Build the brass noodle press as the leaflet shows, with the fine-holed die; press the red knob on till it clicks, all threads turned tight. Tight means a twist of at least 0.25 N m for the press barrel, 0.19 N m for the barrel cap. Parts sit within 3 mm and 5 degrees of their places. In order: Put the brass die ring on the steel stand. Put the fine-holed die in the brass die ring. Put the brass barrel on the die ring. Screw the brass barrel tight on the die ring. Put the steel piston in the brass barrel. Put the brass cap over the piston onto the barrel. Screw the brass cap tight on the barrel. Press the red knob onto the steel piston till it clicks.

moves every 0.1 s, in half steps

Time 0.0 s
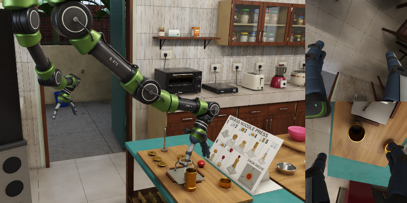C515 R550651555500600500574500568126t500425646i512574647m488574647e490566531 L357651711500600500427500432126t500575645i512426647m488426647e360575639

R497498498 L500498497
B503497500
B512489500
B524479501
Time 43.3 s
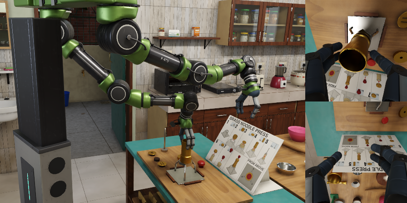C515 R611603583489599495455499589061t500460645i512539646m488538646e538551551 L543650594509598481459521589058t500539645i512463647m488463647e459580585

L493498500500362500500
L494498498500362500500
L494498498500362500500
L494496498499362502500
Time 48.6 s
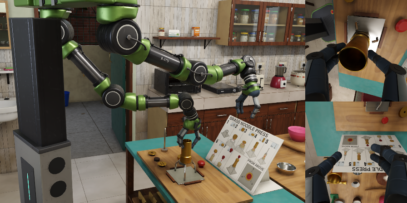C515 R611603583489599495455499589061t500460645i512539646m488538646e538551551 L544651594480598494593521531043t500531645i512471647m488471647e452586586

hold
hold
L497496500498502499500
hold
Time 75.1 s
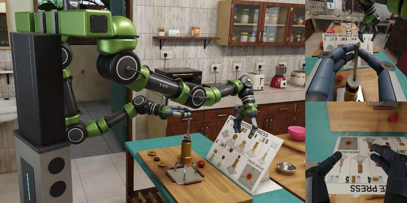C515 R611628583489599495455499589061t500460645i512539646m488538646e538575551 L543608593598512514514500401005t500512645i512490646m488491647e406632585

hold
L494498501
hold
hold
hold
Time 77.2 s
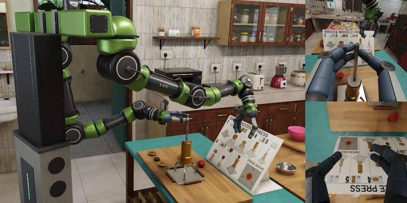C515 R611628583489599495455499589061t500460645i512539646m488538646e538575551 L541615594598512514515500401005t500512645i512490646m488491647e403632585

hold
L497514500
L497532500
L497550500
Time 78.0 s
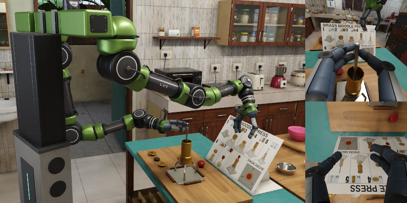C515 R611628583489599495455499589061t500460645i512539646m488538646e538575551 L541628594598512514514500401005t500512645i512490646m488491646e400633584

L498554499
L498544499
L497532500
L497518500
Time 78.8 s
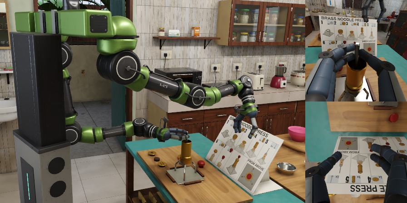C515 R611628583489599495455499589061t500460645i512539646m488538646e538575551 L542638594598512514514500401005t500513646i512490646m488491646e400633584

L496498499t500497499i500502499m500503499
L496486499t500501500i500499500m500499500
L497472500t500502500i500498500m500498500
L498452499t500503500i500497500m500497500
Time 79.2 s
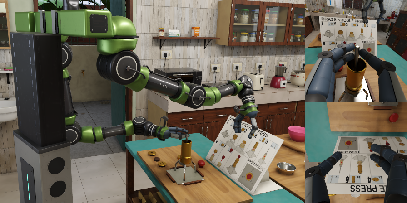C515 R611628583489599495455499589061t500460645i512539646m488538646e538575551 L541635594598512514514500401009t500515646i512489646m488489646e399633584

L498440503499498502500t500504500i500496500m500496500
L496436519498490513500t500511499i500488500m500487500
L493442542495478524500t500518499i500481500m500480500
L489462582490464537500t500523499i500475500m500474500
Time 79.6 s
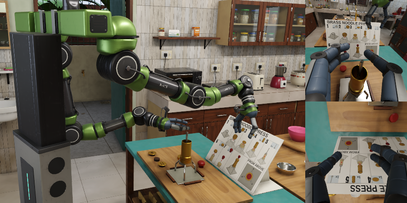C515 R611628583489599495455499589061t500460645i512539646m488538646e538575551 L541626597597518519519500402030t500526646i512478647m488478646e401633584

L485488614487454545500t500525500i500473500m500473500
L484516635480448550500
L487538642476446549500m500489500
L490558637470444550500
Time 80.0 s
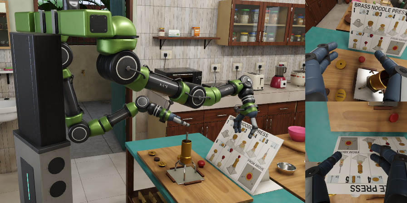C515 R611628583489599495455499589061t500460645i512539646m488538646e538575551 L539629622576549542549499413081t500550646i512452647m488452647e409631587

L496574629466442549500
L501588616460440550500
L507602605453436550500
L514616582444432545500
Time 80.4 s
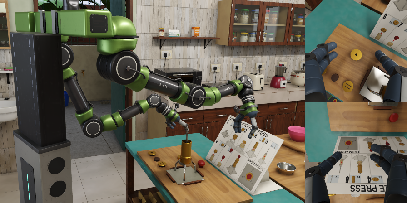C515 R611628583489599495455499589061t500460645i512539646m488538646e538575551 L539646642540578547577499436082t500550646i512451647m488451647e423627594

L520626560436430542500
L526630529434430535500
L528626503434434528500
L525610484441442519500
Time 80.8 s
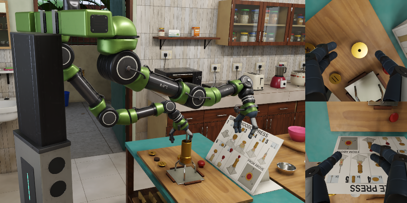C515 R611628583489599495455499589061t500460645i512539646m488538646e538575551 L543669647507597522596500472082t500550646i512451647m488451647e441616603

L519588474449450512500
L511558478462464507500
L505534486476476502500
L499516494487488500500
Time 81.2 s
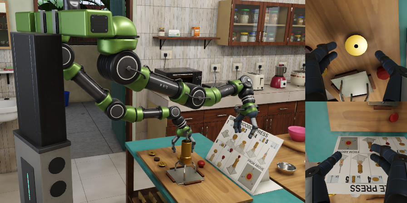C515 R611628583489599495455499589061t500460645i512539646m488538646e538576551 L546679643500600502600500492082t500550646i512451647m488451647e450609608

hold
hold
hold
L498510499t500496500i500504500m500504500
L498524499t500495500i500505500
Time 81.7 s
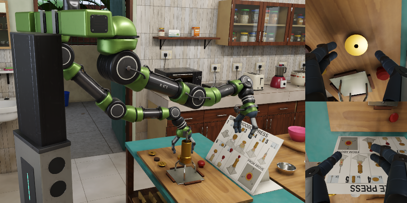C515 R611628583489599495455499589061t500460645i512539646m488538646e538576551 L546680643500600500600500494081t500550646i512452647m488452647e450608609

L498536499t500495500i500505500m500505500
L497540500t500495500i500505500m500505500
L496534499t500495500i500505500m500505500
L496526499t500495500i500505500m500505500
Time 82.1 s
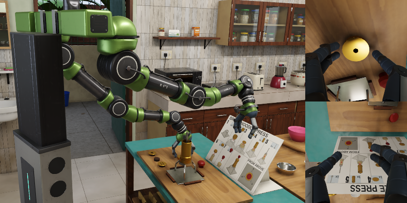C515 R611628583489599495455499589061t500460645i512539646m488538646e538576551 L546687643500600500600500494068t500543646i512458647m488458647e452605610

L496514499t500495500i500505500m500505500
Lt500495500i500505500m500505500
Lt500495500i500505500m500505500
Lt500495500i500505500m500505500
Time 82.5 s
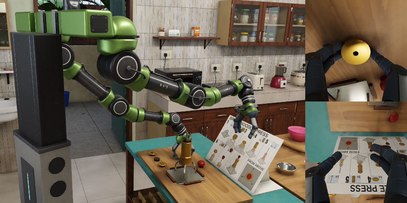C515 R611628583489599495455499589061t500460645i512539646m488538646e538576551 L546689643500600500600500494056t500537646i512464647m488464647e453604610

Lt500499500i500505500m500505500
Lt500499500i500501500m500501500
Lt500494499i500503499m500503499
Lt500489498i500506499m500506499
Lt500487498i500508499m500508499
Lt500489498i500509499
Lt500489498i500510499m500510499
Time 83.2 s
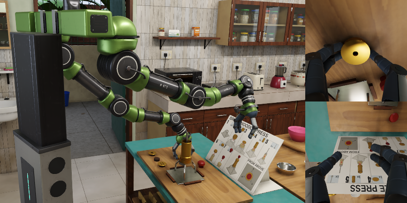C515 R611628583489599495455499589061t500460645i512539646m488538646e538576551 L546689643500600500600500494053t500535645i512465647m488465647e453604610

hold
L496496499
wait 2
L496494499
R494490498e503482502 L496488499e503490502
R494476498e503468502 L496476499e503476502
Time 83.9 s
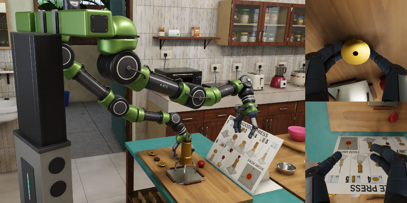C515 R611628583489599495455499589061t500460645i512539646m488538646e538575551 L546689643500600500600500494053t500535645i512465647m488465647e453605610

R494460498e503452502 L497458498e505458504
R494444498e503440502 L497442498e503448502
R494434498e503436502 L497432498e500448500
R494436498e505438504 L494436498e502448501
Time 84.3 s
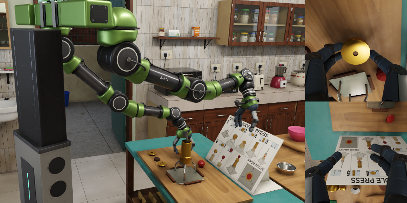C515 R611620583489599495455499589061t500460645i512539646m488538646e538569551 L546681643500600500600500494053t500535645i512465647m488465647e452598610

R494442498e505438504 L496440499e503446502
R496450499e503438502 L497446500e506442505
R496450499e503438502 L497448500e506442505
R496450499e503440502 L496448499e506442505
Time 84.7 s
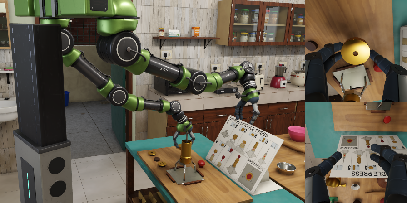C515 R611610583489599495455499589061t500460645i512539646m488538646e538560551 L546671643500600500600500494053t500535645i512465647m488465647e452590609

R494448498e503440502 L496448499e506442505
R494448498e503440502 L496446499e505442504
R494448498e503440502 L496448499e506442505
R494448498e503438502 L496448499e506442505
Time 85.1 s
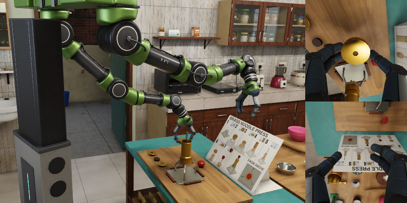C515 R611601583489599495455499589061t500460645i512539646m488538646e538552551 L546662643500600500600500494053t500535645i512465647m488465647e452582609

R494452498e503438502 L496452499e509440504
R494462498e503440502 L496460499e512436507
R494476498e503456502 L496474499e512452507
hold
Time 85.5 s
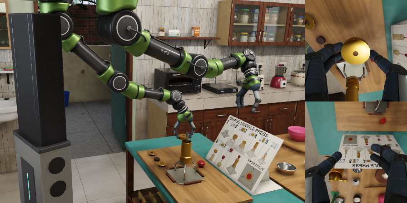C515 R611596583489599495455499589061t500460645i512539646m488538646e538544551 L546657643500600500600500494053t500535645i512465647m488465647e453573610

hold
hold
L495478496
L496460492500502500500
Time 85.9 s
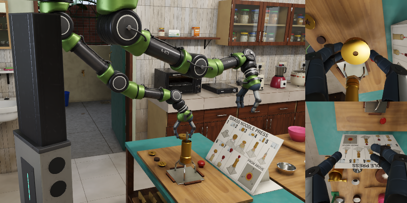C515 R611596583489599495455499589061t500460645i512539646m488538646e538543551 L546655643500600500600500494053t500535645i512465647m488465647e452573610

L497434478501506498500
L494416461501510498500
L492406437500512500500
L491404418500514500500
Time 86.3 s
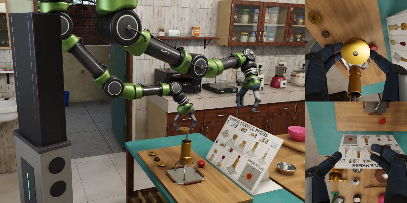C515 R611596583489599495455499589061t500460645i512539646m488538646e538543551 L546644637501600500599499489053t500535645i512465647m488465647e447579605

L490410403499516502500
L490416393499516502500
L490426386499516502500
L491434381500518500500
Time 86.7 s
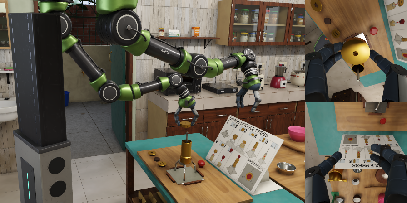C515 R611596583489599495455499589061t500460645i512539646m488538646e538543551 L544630620500600500598500480053t500535645i512465647m488465647e444583598

L491446378500520500500
L491456378500520500500
L490474396500518500500
L493490422498514499500
